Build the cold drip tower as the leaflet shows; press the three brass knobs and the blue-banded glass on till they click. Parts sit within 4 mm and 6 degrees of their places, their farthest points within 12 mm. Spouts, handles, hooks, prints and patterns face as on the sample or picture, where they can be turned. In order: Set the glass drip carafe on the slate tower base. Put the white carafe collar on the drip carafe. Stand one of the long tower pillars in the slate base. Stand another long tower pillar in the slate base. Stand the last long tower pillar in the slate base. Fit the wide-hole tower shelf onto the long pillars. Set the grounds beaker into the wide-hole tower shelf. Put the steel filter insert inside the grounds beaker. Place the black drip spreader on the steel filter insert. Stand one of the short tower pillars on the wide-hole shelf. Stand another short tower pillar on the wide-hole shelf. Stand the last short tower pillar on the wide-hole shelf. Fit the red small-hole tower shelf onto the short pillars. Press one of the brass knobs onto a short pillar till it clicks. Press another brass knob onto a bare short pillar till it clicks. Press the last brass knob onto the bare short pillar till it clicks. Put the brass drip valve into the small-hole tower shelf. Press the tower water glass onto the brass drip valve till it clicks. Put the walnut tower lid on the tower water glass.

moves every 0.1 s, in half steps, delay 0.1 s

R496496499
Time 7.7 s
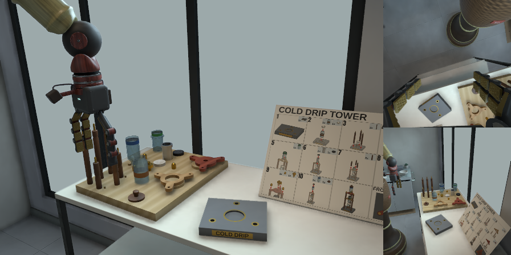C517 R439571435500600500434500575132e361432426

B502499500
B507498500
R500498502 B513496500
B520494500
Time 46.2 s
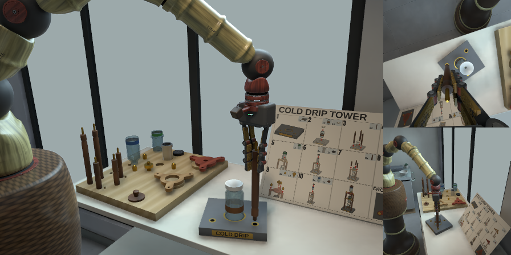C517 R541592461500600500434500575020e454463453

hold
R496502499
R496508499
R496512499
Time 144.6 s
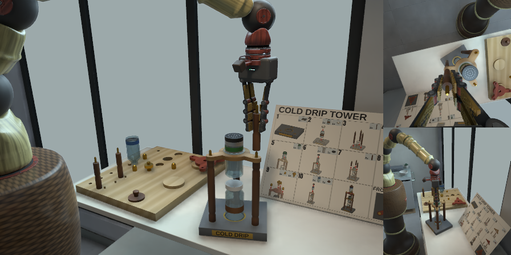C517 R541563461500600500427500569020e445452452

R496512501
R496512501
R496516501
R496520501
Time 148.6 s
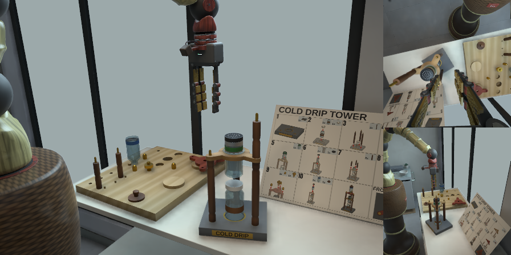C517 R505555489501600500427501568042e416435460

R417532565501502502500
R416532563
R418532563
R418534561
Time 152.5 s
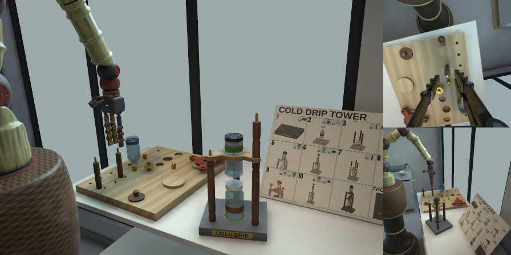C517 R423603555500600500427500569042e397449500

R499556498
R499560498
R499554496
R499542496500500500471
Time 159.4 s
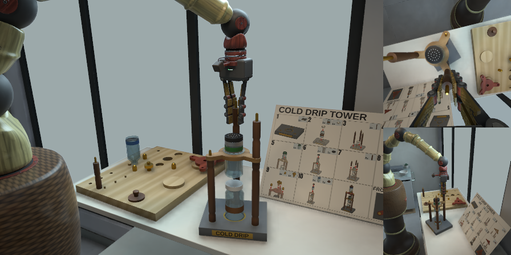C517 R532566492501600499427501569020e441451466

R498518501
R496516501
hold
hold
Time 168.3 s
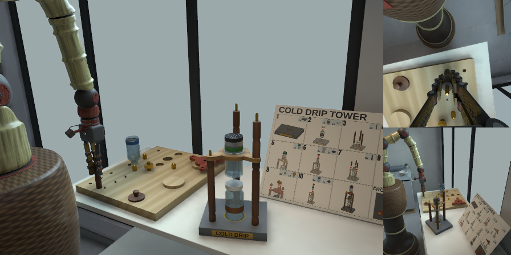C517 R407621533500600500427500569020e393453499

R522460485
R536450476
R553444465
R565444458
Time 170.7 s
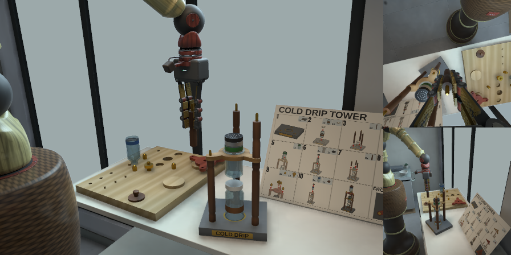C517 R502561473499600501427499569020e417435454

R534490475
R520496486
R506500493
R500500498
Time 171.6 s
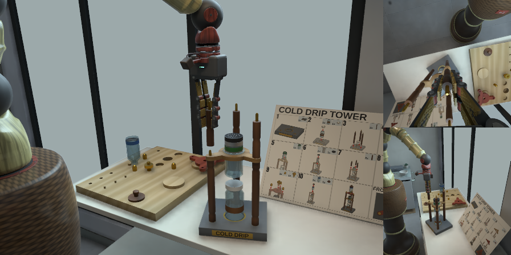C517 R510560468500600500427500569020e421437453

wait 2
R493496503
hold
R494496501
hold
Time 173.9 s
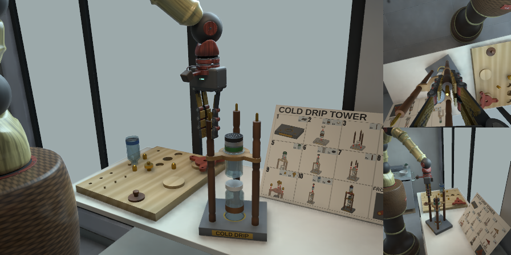C517 R510568468500600500427500569020e424439454

R496496499
hold
hold
R494496499500500500516
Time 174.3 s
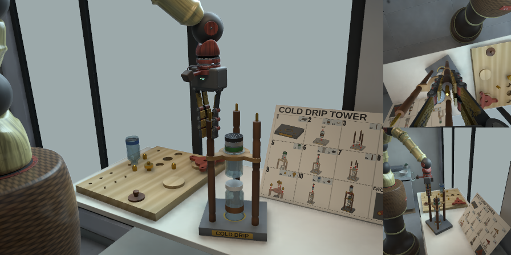C517 R510568468500600500427500569020e424439454

hold
hold
hold
hold
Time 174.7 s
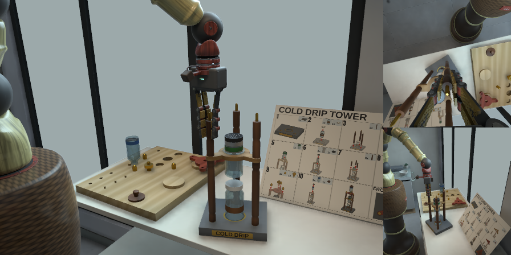C517 R510568468500600500427500569022e424439454

hold
hold
hold
hold
R498492501
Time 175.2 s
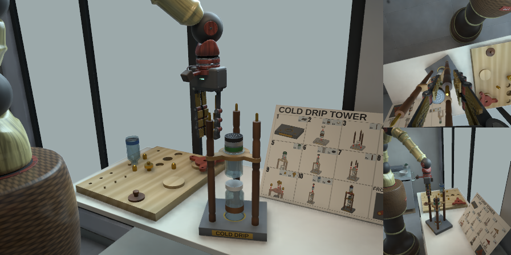C517 R510568468500600500427500569036e424439454

R498482501
R496470499
R496454499
R496436501
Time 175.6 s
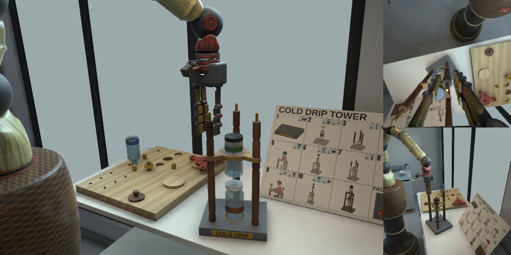C517 R510561468500600500427500569036e421437453

R497426503
R498426510500498500500
R497442522500496500512
R498464536500494500500
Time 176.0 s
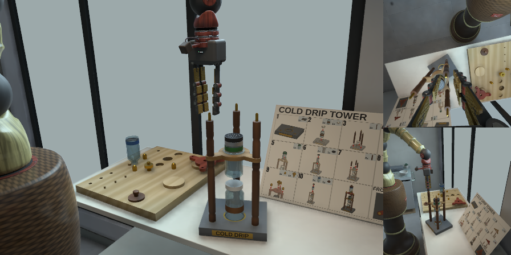C517 R510548471500600500426500568036e416433453

R498490553500492500500
R496512569500490500500
R496530579500488500500
R495544585500486500500
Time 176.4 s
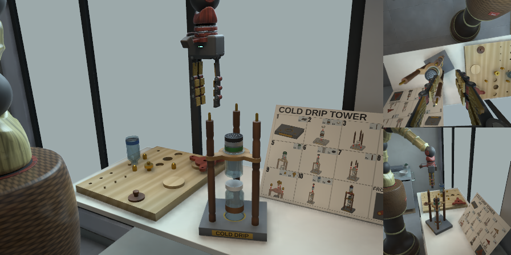C517 R510550485500600500421500562048e419435459

R494554587502486500500
R495560585502486499500
R494562581502486499500
R492564580502486500500
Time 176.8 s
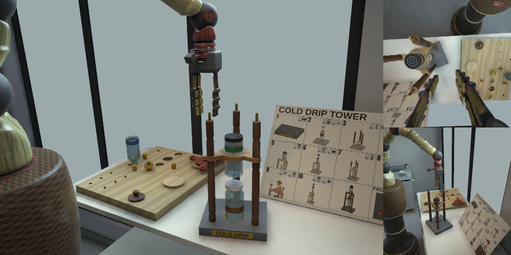C517 R509563504500600500415500553048e425442468

R494566579502486499500
R495570577502486499500
R495572575502486499500
R494574572500488500500
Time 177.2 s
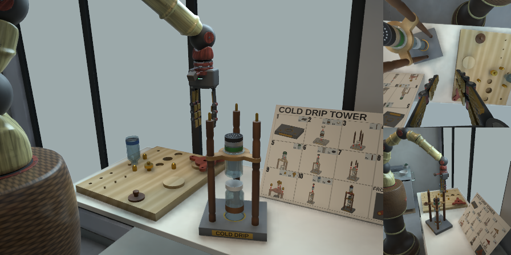C517 R509579521500600500410500544048e432451479

R496574573502488499500
R496574571502488499500
R494574569502488499500
R494576569502486499500
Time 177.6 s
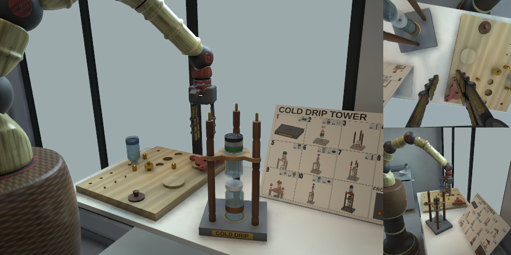C517 R508598539500600500406500534048e439463491

R495578565502488499500
R494580562502488499500
R495576556502488499500
R497570547502490499500
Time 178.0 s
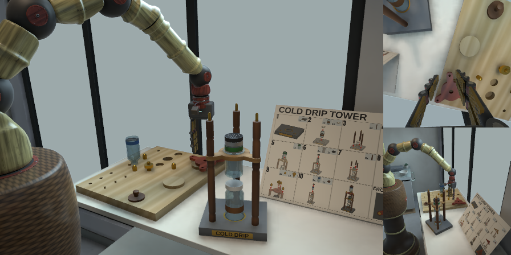C517 R507616553500600499403500525048e443477502

R499556533502494499500
R498542518502496500500
R500524510
R500512502
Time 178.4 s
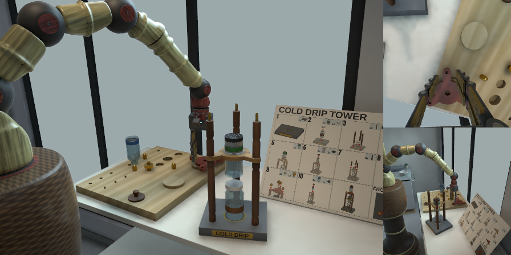C517 R507624557499600500403499523048e445486506

hold
R499498498
hold
hold
hold
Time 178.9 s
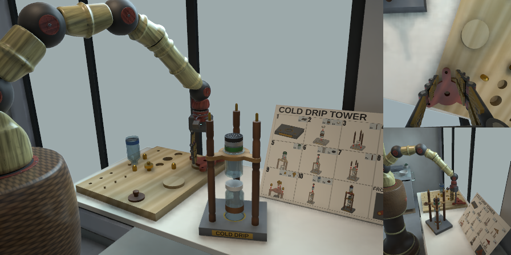C517 R507625558499600500403499523048e445487507

hold
R501496496
R501496494
R501496494
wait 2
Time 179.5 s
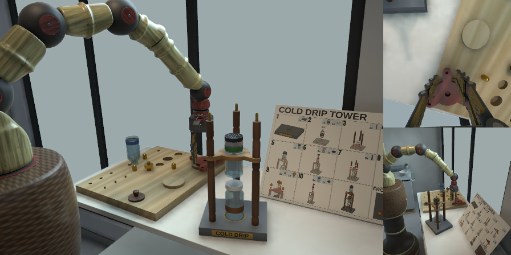C517 R507625557499600500403499523048e446487506

R500504498
R500514498500498498500
R499524496
R499530498500500500471
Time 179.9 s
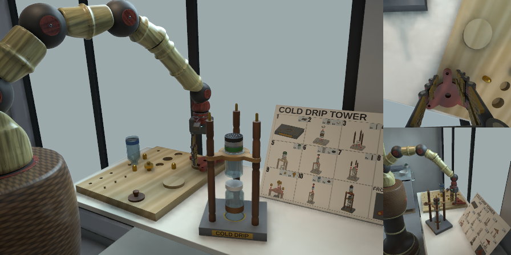C517 R508629557500600500402500522048e446489507

R499526498
R499516498
R500504498
hold
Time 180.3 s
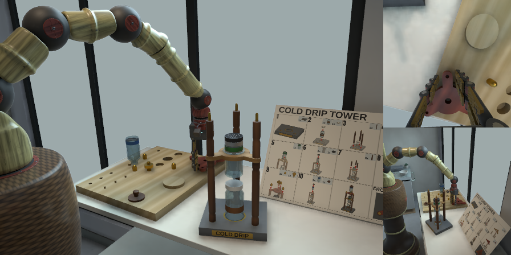C517 R508633557500600500402500522034e447492508

hold
R499498498500500500485
hold
hold
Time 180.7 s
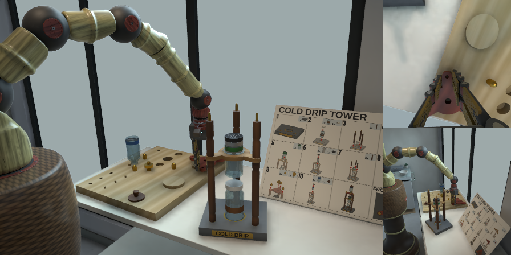C517 R508633557500600500402500522028e447492508

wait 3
R499496498
R499490498
R499476496
R501458494500502498500
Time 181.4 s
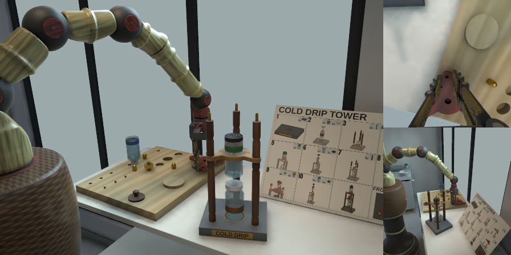C517 R507632557500600500402500522027e447491507

R501438488500506498500
R500422482500510500500
R500406475500512502500
R501400467500514502500
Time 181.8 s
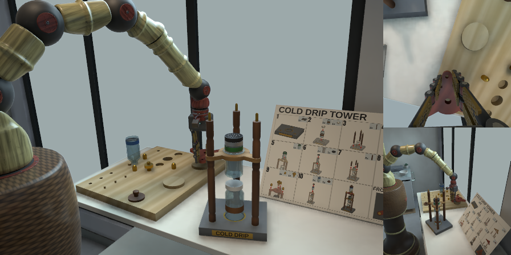C517 R508619554501600500404501527027e443479503

R503398460500516500500
R501398453500518500500
R501400449500520502500
R502402445500522502500
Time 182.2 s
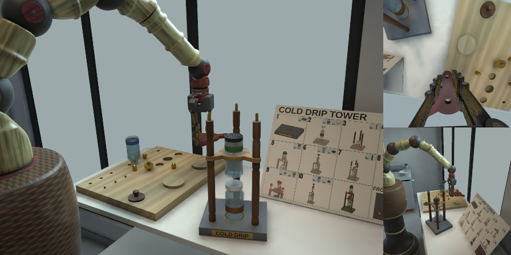C517 R508597546501600500408501539027e438463493

R503404443500522502500
R502406439498522501500
R501410433498524501500
R504412429500524500500
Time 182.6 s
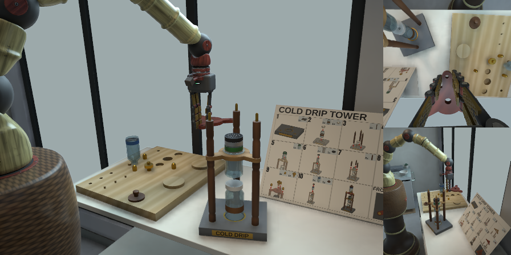C517 R508577533500600500416500554027e431451483

R503416427500526500500
R503418423498526501500
R504424419498526501500
R503428417500528500500
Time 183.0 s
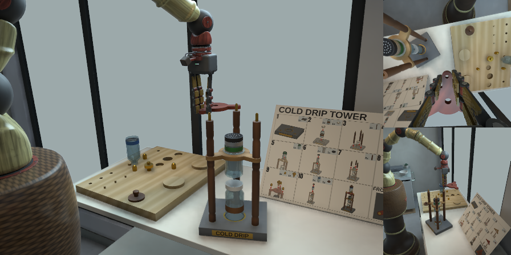C517 R509559517500600500428500569027e424441472

R504434411500528500500
R503440406498528500500
R504450402498530501500
R504460400498530501500
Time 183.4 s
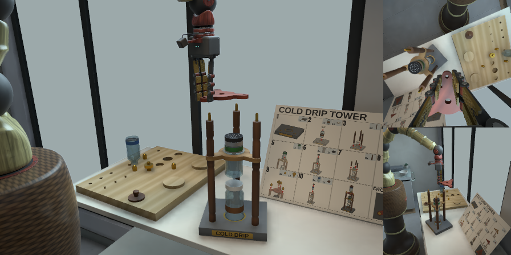C517 R510545495500600500447500585027e418435462

R506472401498528500500
R505484407498528500500
R502498420500524500500
R502510439498518500500
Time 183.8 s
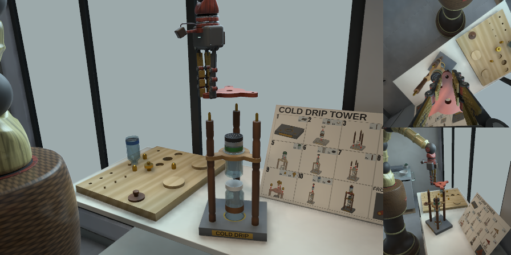C517 R511542477500600500463500593027e416433454

R501516459498512500500
R499516477
R496510491499502498500
R495504497
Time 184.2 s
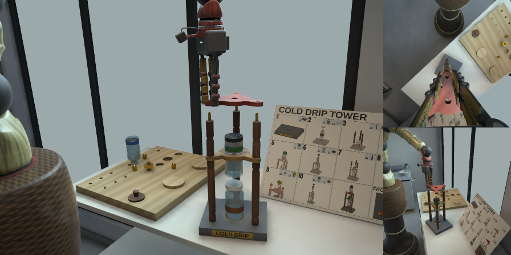C517 R512546469500600500470500595027e417434453

R496498499500502500500
hold
R498496500
hold
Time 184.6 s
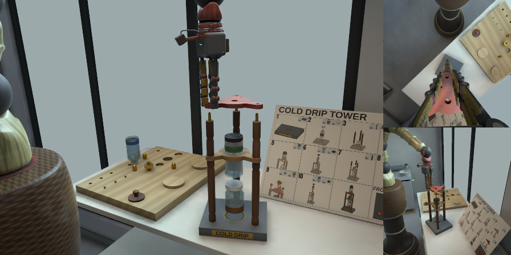C517 R512546468499600499471500596027e417434453

hold
hold
hold
R496496501
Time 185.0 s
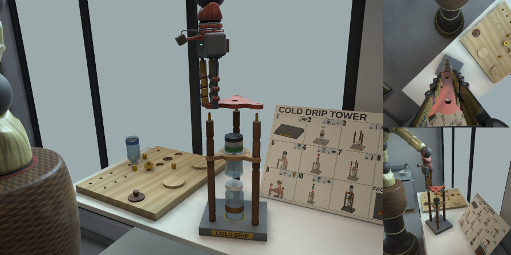C517 R512546468499600499471500596027e417434453

R493496503
hold
hold
hold
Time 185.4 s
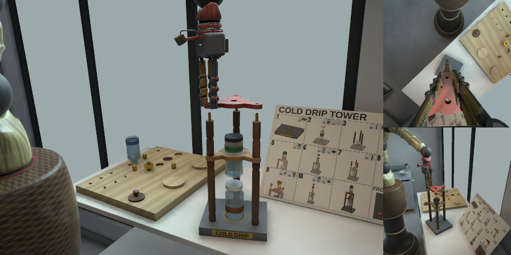C517 R511546469499600499471500596027e417434453

R498502501500500498500
R498508501501500496500
R498510501
R496510501
R496512499
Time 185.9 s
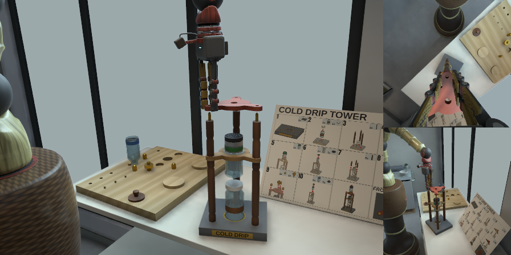C517 R511549469501600500471501596027e417434453

R496512499
R496510499
R496512501
R496512501
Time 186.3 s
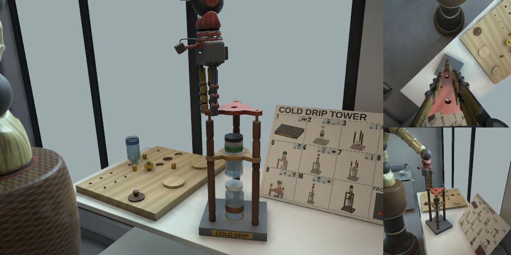C517 R511553469501600500471501596027e418435453

R496512501
R498510500
R498506500
R496500499
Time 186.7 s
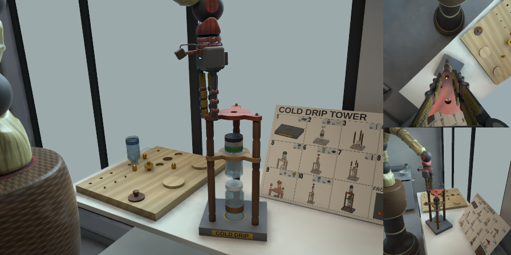C517 R511555469501600500471501596027e420436453

R496498501
hold
hold
R496498499500500500514
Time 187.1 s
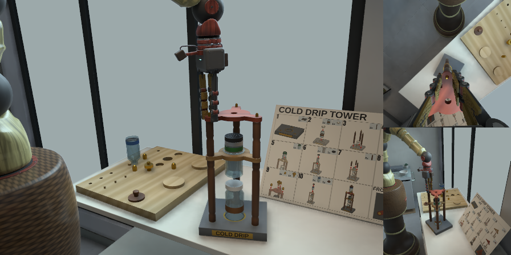C517 R511556469501600500471500596027e420436453

hold
hold
hold
hold
hold
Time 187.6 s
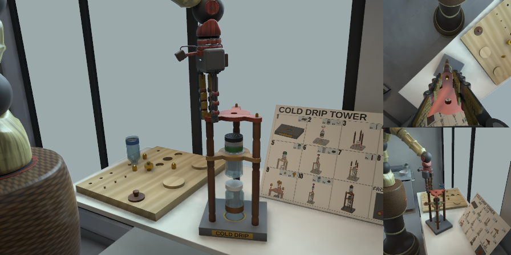C517 R511556469501600500471500596039e420436453

hold
R498494501
R498490501
R496480501
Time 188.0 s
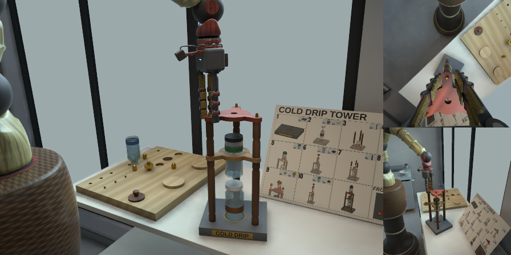C517 R511555469501600500471500596042e420436453

R495470505
R493462513
R488460524
R482468543
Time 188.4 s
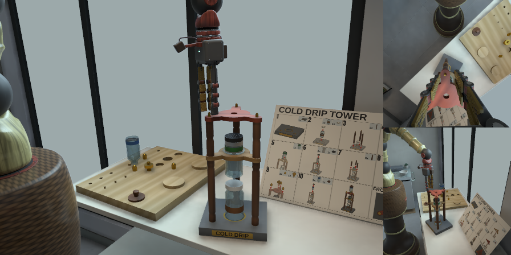C517 R510548472501600500471501596042e416434454

R478482561
R473500574
R469516583502500500500
R465530588
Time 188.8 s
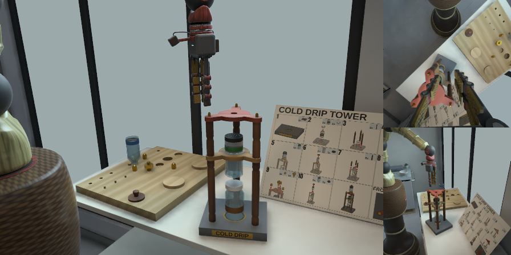C517 R505548488501600500471501596042e414434459

R465538588
R466546587
R468550585
R469554583
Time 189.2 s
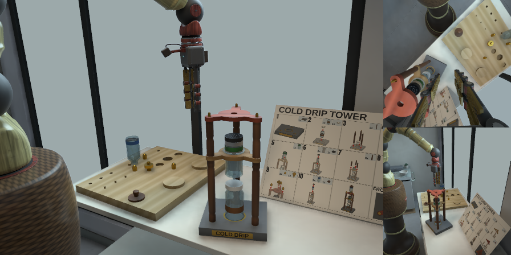C517 R499559507501600499471501596042e416437467

R469556581
R469560579
R470562577502500500500
R470564575
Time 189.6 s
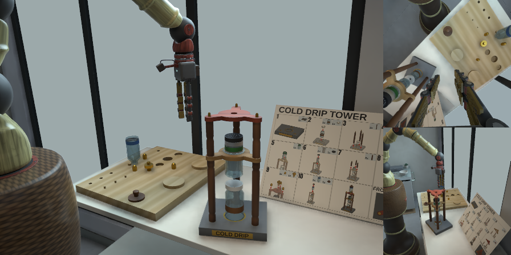C517 R492574527500600499471501596042e420443478

R472564576
R473566574
R475568572
R474570570
